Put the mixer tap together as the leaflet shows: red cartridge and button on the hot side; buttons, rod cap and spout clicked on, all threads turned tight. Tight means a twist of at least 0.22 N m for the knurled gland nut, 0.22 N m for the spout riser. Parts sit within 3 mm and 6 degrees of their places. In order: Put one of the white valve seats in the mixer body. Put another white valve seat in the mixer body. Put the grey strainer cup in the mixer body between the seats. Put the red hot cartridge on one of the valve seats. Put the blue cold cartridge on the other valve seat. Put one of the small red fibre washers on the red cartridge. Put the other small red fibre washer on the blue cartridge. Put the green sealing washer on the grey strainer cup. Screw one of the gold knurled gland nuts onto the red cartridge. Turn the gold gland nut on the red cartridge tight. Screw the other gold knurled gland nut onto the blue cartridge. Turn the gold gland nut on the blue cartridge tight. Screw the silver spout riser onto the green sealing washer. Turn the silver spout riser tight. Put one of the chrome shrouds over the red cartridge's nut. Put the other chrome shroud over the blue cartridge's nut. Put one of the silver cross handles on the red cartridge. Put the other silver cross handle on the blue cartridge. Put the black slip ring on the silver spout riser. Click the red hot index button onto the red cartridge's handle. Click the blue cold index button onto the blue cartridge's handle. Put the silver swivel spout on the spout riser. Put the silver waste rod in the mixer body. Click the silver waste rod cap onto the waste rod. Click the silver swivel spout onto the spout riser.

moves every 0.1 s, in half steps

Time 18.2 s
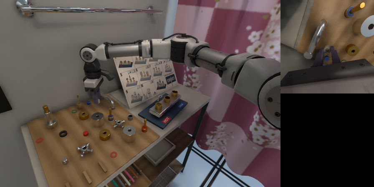C531 R451600392500600500491500400023e541532383

R565440477500514500500e567458521
R585456471500516500500e586458520
R597472471498516500500
R600484476498518498500
R601488482498520498500
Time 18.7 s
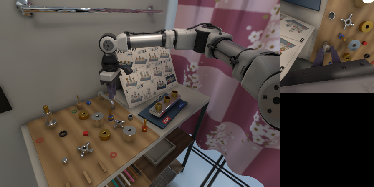C531 R473589385500600500476500403023e563524388

R604494487498520498500e604484501
R607496495498520500500
R606496501498520500500
R604496509500520500500
R603496517500520500500e602490474
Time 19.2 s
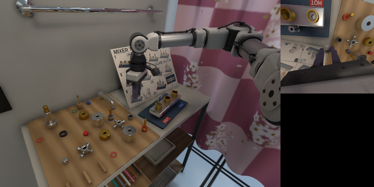C531 R500588384500600500459500409023e591522386

R601494525498520500500e595488469
R600494531498518498500e594494464
R597494538500518498500e586494461
R594496544500518500500e581496458
R591496549500518500500e571496458
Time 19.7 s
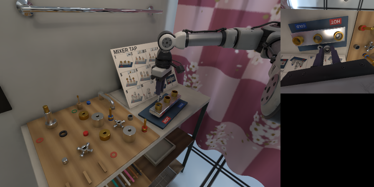C531 R527586393500600500444500417023e616520376

R588498553500516500500e560500460
R580502553500512498500e549502466
R568506551500508498500e535502474
R548514539
R528518523500502500500
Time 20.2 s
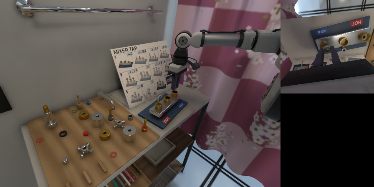C531 R546587406500600500436500423023e628521367

R510514510
R504508503
R500504500
hold
hold
